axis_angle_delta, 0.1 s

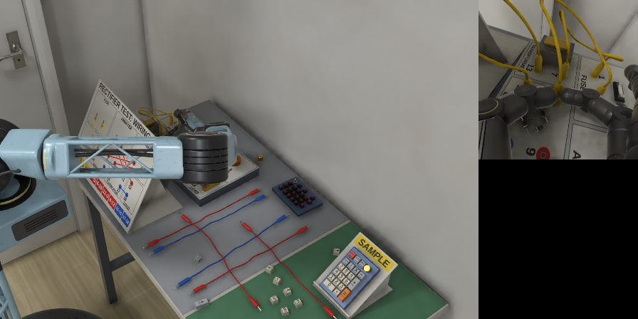R 664 180 65, -8 88 -47, 98 16 13, 3, tips 0 -14 158, 30 94 176, 0 12 161, -30 94 177. Base. Camera -204 -1207 1358, 49 58 -65, 76 -64 1

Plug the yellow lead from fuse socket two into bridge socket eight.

position: 0.1 0.0 -0.1; rotation: -0.91 -0.41 0.00 1.4; gripper: 0.0; thumb: 0.0 1.8 -1.2; index: 0.0 0.0 0.0; middle: 0.0 -2.9 -2.1; ring: 0.0 0.0 0.0
base: 0.0 0.0 0.0
